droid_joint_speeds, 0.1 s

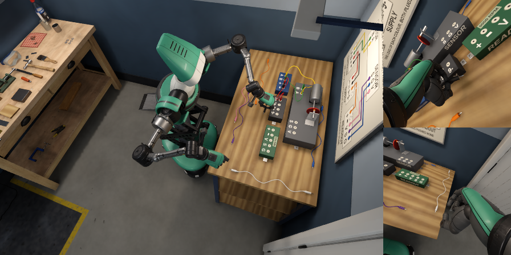R joints 118 103 -73 115 105 -81 28, 415 -394 231, 0 35 -94, 100 -8 -3, 10, tips 18 29 107, 17 65 108, 6 44 74, -10 40 66, -22 39 59. L joints 119 33 -106 102 65 -76 68, 584 85 79, 1 19 -98, -100 5 0, 0, tips 18 -36 106, 19 -54 107, 7 -45 63, -10 -43 56, -22 -42 51. Torso joints 182. Base. Camera 558 -827 1347, -26 43 -86, 93 34 -11

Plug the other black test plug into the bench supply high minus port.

[0.00, 0.00, 0.00, 0.00, 0.00, 0.00, 0.01, 0.90, 0.000, 0.000, 0.000, 0.000, 0.000, 0.000, 0.000, 0.000, 0.000, 0.000, 0.000, 0.000, 0.000, 0.000, 0.000, 0.09, -0.06, -0.09, -0.04, -0.09, 0.00, -0.65, 0.99, 0.000, 0.000, 0.000, 0.000, 0.000, 0.000, 0.000, 0.000, 0.000, 0.000, 0.000, 0.000, 0.000, 0.000, 0.000, 0.000, 0.000, 0.000, 0.00]
